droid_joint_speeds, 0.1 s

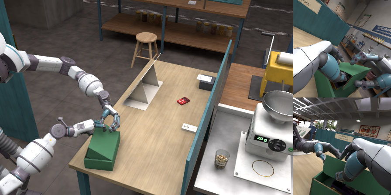R joints 57 40 -52 126 1 -47 69, 674 23 932, 44 48 -75, 81 15 57, 58, tips 23 17 153, 30 94 154, 6 96 154. L joints 68 53 -60 100 137 -23 -7, 712 73 917, -17 -93 -33, -97 23 -13, 46, tips 21 -23 154, 30 -89 155, 6 -89 155. Torso joints 442. Base. Camera 1078 -1207 2135, -8 80 -60, 99 12 3

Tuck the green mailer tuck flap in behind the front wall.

[-0.18, -0.01, 0.01, 0.04, -0.31, 0.06, 0.01, 0.58, 0.000, 0.013, -0.006, 0.000, -0.017, 0.000, -0.010, -0.019, 0.000, -0.27, -0.05, 0.28, 0.03, 0.04, -0.01, -0.37, 0.74, 0.000, 0.000, 0.000, 0.000, 0.000, 0.000, 0.000, 0.000, 0.000, 0.000, 0.000, 0.000, 0.00]
